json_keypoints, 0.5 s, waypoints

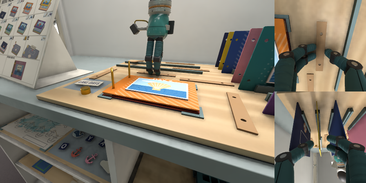R 640 -335 906, 8 70 -71, -99 13 1, 28, tips 0 -23 145, 12 22 146, -12 22 146. L 548 47 808, 0 0 -100, 99 -15 0, 18, tips 0 18 145, 12 -17 146, -12 -16 146. Base. Head 13 25. Camera 180 21 897, 88 21 -42, 23 -97 0
{"right": {"points": [629.3, -418.7, 991.2, 663.1, -338.2, 905.4, 615.9, -331.9, 906.0], "thumb": [0.0, -22.9, 145.1], "index": [11.5, 22.1, 146.5], "middle": [-11.5, 21.7, 146.2]}, "left": {"points": [548.0, 47.5, 927.7, 566.9, 44.3, 807.8, 529.7, 49.8, 807.7], "thumb": [0.0, 18.2, 145.5], "index": [11.5, -16.7, 146.2], "middle": [-11.5, -16.3, 146.3]}, "base": [0.0, 0.0, 0.000], "head": [0.232, 0.434]}

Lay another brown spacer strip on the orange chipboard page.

{"right": {"points": [629.2, -417.8, 989.7, 660.9, -337.1, 904.0, 618.2, -331.3, 904.4], "thumb": [0.0, -19.9, 145.1], "index": [11.5, 18.1, 146.5], "middle": [-11.5, 18.7, 146.2]}, "left": {"points": [548.0, 47.5, 926.7, 564.3, 44.7, 806.7, 532.2, 49.5, 806.7], "thumb": [0.0, 14.1, 145.4], "index": [11.5, -13.7, 146.2], "middle": [-11.5, -12.3, 146.3]}}
